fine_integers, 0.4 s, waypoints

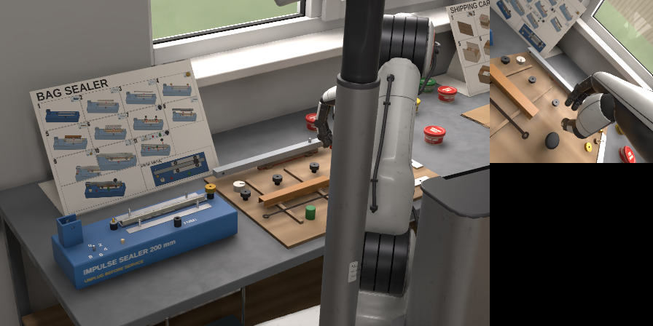R 624 -283 97, 2 1 -100, 93 37 2, 31, tips 21 40 176, 34 92 178, 9 93 178, -14 57 94, -30 56 84. Base. Camera -729 631 887, 80 -39 -47, -43 -90 1
62406,-28325,9718,17516,25922,296,3075,2116,4047,17649,3407,9242,17809,912,9262,17807,-1387,5728,9354,-3038,5574,8409,0,0,0

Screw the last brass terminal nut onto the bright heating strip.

64912,-42001,6461,13428,28405,-33,3020,2128,4077,17645,3405,9247,17807,910,9309,17807,-1394,5728,9352,-3018,5585,8364,7,1,1
